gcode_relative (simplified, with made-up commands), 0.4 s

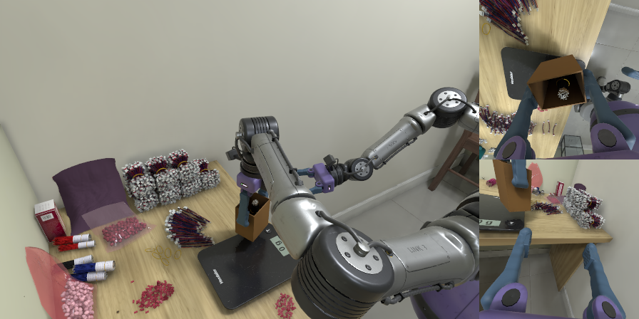R 462 320 61, 33 93 -17, 94 -34 0, 90. L 386 491 119, 0 0 -100, 42 -91 0, 74. Camera -54 796 649, 70 -42 -59, -50 -87 2

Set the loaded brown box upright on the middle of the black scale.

T2 G91 G1 X-39.5 Y23.5 Z0.5 A-0.1 B-0.1 C15.4 S72.3
